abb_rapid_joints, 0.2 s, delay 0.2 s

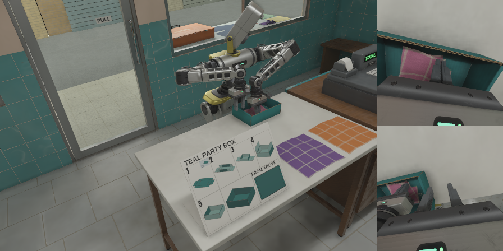R joints 117 55 -104 117 -72 91 59, 378 -215 982, -1 0 -100, 2 -100 0, 36. L joints 111 -1 -115 102 99 -64 98, 361 -60 867, 14 0 -99, 1 -100 0, 2. Torso joints 348. Base. Camera 1422 -1055 1732, -76 37 -54, 50 86 -10
T_ROB_R: MoveAbsJ [117.2,55.0,-104.4,116.8,-72.2,90.6,59.0], vmax, fine, tool0;
T_ROB_R: g_MoveTo 35.6;
T_ROB_L: MoveAbsJ [111.0,-1.1,-114.5,101.7,98.8,-63.8,98.4], vmax, fine, tool0;
T_ROB_L: g_MoveTo 1.9;
Set_torso [347.9];
Set_base [0.0,0.0,0.0];

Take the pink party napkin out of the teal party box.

T_ROB_R: MoveAbsJ [116.9,54.2,-104.2,117.2,-72.3,89.7,60.1], vmax, fine, tool0;
T_ROB_L: MoveAbsJ [114.9,5.7,-110.8,106.2,101.8,-65.3,96.1], vmax, fine, tool0;
T_ROB_L: g_MoveTo 1.4;
Set_torso [348.8];
